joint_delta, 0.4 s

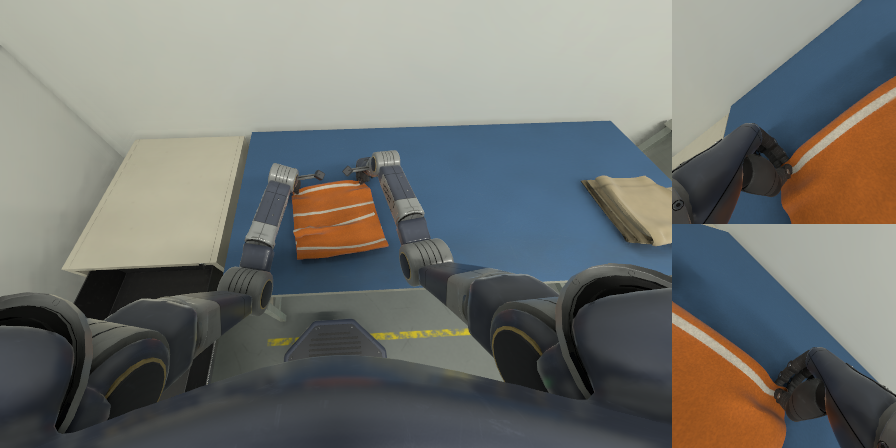R joints -3 40 -6 45 6 -48 -4, 669 -131 227, 1 0 -100, 99 17 1, 0, tips 18 44 122, 23 58 126, 3 53 124, -12 51 122, -28 52 109. L joints -12 33 0 57 -14 -55 23, 632 118 227, 0 0 -100, -99 -12 0, 0, tips 16 -46 121, 17 -60 126, 4 -56 125, -12 -51 122, -28 -53 110. Torso joints 648. Base. Head -3 60. Camera 99 -3 904, 49 -3 -87, -5 -100 0

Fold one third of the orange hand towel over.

R509473501594500450498500t502528484i497477490m501493496r500499500l500500500 L499484497577511462478500t503474486i503523491m501508496r500500500l500500500 B500500500
